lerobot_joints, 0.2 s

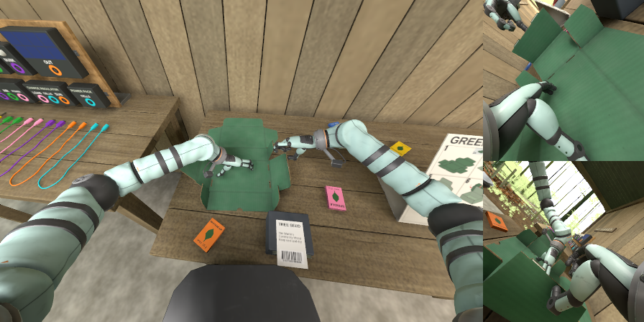R joints 44 53 -33 92 138 -66 -48, 503 -138 127, 6 49 -87, 10 86 49, 29, tips 13 11 91, 13 67 92, 5 37 63. L joints 60 35 -60 82 94 -58 -14, 515 26 -2, 2 -2 -100, -23 97 -2, 81, tips 15 31 89, 18 -110 90, 4 -111 91. Torso joints 222. Base. Head 0 44. Camera 149 -1 558, 61 0 -79, 0 -100 0
{"right_j1.pos": 43.6, "right_j2.pos": 53.4, "right_j3.pos": -33.1, "right_j4.pos": 92.3, "right_j5.pos": 137.6, "right_j6.pos": -65.8, "right_j7.pos": -47.9, "right_grip.pos": 36, "right_thumb_x.pos": 12.8, "right_thumb_y.pos": 10.5, "right_thumb_z.pos": 90.8, "right_index_x.pos": 12.9, "right_index_y.pos": 67.1, "right_index_z.pos": 91.6, "right_middle_x.pos": 5.1, "right_middle_y.pos": 36.9, "right_middle_z.pos": 62.5, "left_j1.pos": 59.9, "left_j2.pos": 34.8, "left_j3.pos": -60.1, "left_j4.pos": 81.9, "left_j5.pos": 94.2, "left_j6.pos": -57.7, "left_j7.pos": -14.2, "left_grip.pos": 100, "left_thumb_x.pos": 14.6, "left_thumb_y.pos": 31.4, "left_thumb_z.pos": 88.7, "left_index_x.pos": 18.0, "left_index_y.pos": -109.7, "left_index_z.pos": 89.6, "left_middle_x.pos": 3.6, "left_middle_y.pos": -110.6, "left_middle_z.pos": 91.0, "t1.pos": 222.0, "forward.pos": 0.0, "left.pos": 0.0, "turn_left.pos": 0.0, "pan.pos": 0.0, "tilt.pos": 43.9}

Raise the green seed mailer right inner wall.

{"right_j1.pos": 46.9, "right_j2.pos": 49.2, "right_j3.pos": -36.3, "right_j4.pos": 93.1, "right_j5.pos": 131.4, "right_j6.pos": -61.4, "right_j7.pos": -44.1, "right_grip.pos": 36, "right_thumb_x.pos": 12.9, "right_thumb_y.pos": 11.7, "right_thumb_z.pos": 90.7, "right_index_x.pos": 12.2, "right_index_y.pos": 66.9, "right_index_z.pos": 91.5, "right_middle_x.pos": 5.1, "right_middle_y.pos": 36.9, "right_middle_z.pos": 62.6, "left_j1.pos": 60.5, "left_j2.pos": 33.8, "left_j3.pos": -61.3, "left_j4.pos": 80.0, "left_j5.pos": 94.0, "left_j6.pos": -59.0, "left_j7.pos": -13.4, "left_grip.pos": 100, "left_thumb_x.pos": 14.8, "left_thumb_y.pos": 30.4, "left_thumb_z.pos": 89.7, "left_index_x.pos": 18.2, "left_index_y.pos": -110.5, "left_index_z.pos": 89.7, "left_middle_x.pos": 3.5, "left_middle_y.pos": -99.3, "left_middle_z.pos": 97.8, "t1.pos": 221.2, "forward.pos": 0.0, "left.pos": 0.0, "turn_left.pos": 0.0, "pan.pos": 0.0, "tilt.pos": 43.9}
